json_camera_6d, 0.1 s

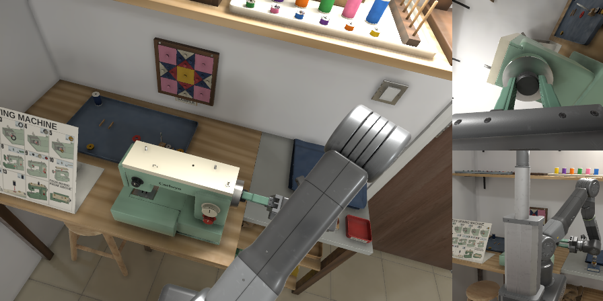R 57 131 797, -96 -26 6, 1 20 98, 34. Base. Camera 892, 12 -63 -77
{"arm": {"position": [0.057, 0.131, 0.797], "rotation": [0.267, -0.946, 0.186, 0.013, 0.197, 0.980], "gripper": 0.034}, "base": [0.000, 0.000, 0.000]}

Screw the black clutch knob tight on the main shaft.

{"arm": {"position": [0.057, 0.132, 0.797], "rotation": [0.266, -0.920, 0.290, -0.014, 0.297, 0.955], "gripper": 0.029}, "base": [0.000, 0.000, 0.000]}
